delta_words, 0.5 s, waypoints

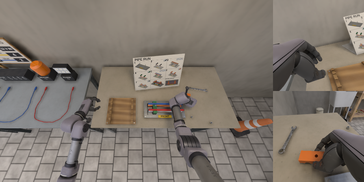R 451 824 344, 17 85 51, 89 9 -45, 12, tips 12 28 124, 22 65 126, 5 43 69, -11 40 61, -27 38 55. L -274 700 252, 41 84 34, 15 31 -94, 26, tips 15 -26 124, 22 -67 125, 5 -68 125, -11 -40 66, -27 -37 60. Base. Head 0 63. Camera 853, 0 89 45, 100 0 0

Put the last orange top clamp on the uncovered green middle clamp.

R left 2 up 95 near 4 ccw 6 close 12t507523493i498477491m500500496r500502496l500501496 L right 0t500500500i500500500m500500500r500500499l500500500 B500500500
